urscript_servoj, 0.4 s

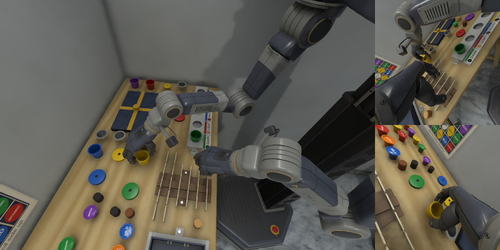R joints -11 28 -7 77 2 -66 2, 585 -58 38, 1 0 -100, 96 27 2, 50, tips 15 15 124, 24 80 125, 6 79 125, -10 41 66, -22 39 59. L joints -13 -1 -8 126 11 -89 -16, 359 48 108, 1 -1 -100, -77 64 -2, 53, tips 15 -13 124, 24 -81 126, 6 -81 125, -10 -40 66, -21 -39 60. Torso joints 564. Base. Camera 484 261 595, -11 -63 -77, -99 13 4
servoj([-0.1854, 0.4893, -0.1145, 1.3355, 0.0347, -1.1592, 0.0322]) # right
rq_move(123) # right
set_thumb([0.015, 0.015, 0.124]) # right
set_index([0.024, 0.080, 0.125]) # right
set_middle([0.006, 0.079, 0.125]) # right
set_ring([-0.010, 0.041, 0.066]) # right
set_little([-0.022, 0.039, 0.059]) # right
servoj([-0.2276, -0.0129, -0.1395, 2.1957, 0.1972, -1.5463, -0.2732]) # left
rq_move(114) # left
set_thumb([0.015, -0.013, 0.124]) # left
set_index([0.024, -0.081, 0.126]) # left
set_middle([0.006, -0.081, 0.125]) # left
set_ring([-0.010, -0.040, 0.066]) # left
set_little([-0.021, -0.039, 0.060]) # left
set_torso([0.564])
set_base([0.000, 0.000, 0.0000])

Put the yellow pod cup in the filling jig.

servoj([-0.1855, 0.4797, -0.1150, 1.3212, 0.0334, -1.1334, 0.0326]) # right
rq_move(137) # right
set_thumb([0.015, 0.018, 0.124]) # right
set_index([0.024, 0.076, 0.126]) # right
set_middle([0.006, 0.076, 0.125]) # right
set_ring([-0.010, 0.040, 0.066]) # right
set_little([-0.021, 0.039, 0.059]) # right
rq_move(113) # left
set_ring([-0.010, -0.040, 0.067]) # left
set_little([-0.021, -0.039, 0.059]) # left
set_base([0.000, 0.000, 0.0001])
